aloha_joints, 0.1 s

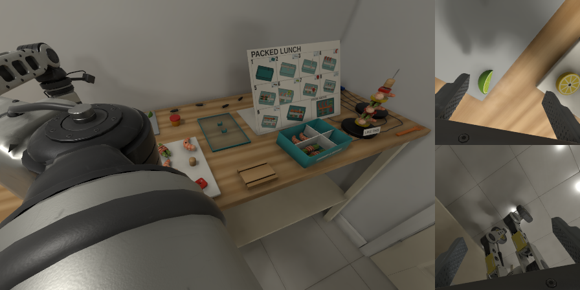R joints 149 64 -121 118 -59 100 -100, 329 -279 268, 0 0 -100, -50 -87 0, 110. L joints 88 137 -93 70 99 -94 -52, -55 681 86, 5 -15 -99, 27 -95 16, 95. Torso joints 407. Base. Head 59 43. Camera 82 71 426, 38 63 -68, 86 -51 0
[1.535, 2.395, -1.618, 1.214, 1.722, -1.639, -0.904, 0.86, 2.596, 1.125, -2.117, 2.065, -1.030, 1.737, -1.750, 1.00, 0.407, 0.000, 0.000, 0.000, 1.034, 0.743]

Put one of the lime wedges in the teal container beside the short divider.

[1.574, 2.347, -1.678, 1.056, 1.697, -1.616, -1.071, 0.86, 2.596, 1.124, -2.117, 2.064, -1.030, 1.737, -1.750, 1.00, 0.407, 0.000, 0.000, 0.000, 1.033, 0.743]
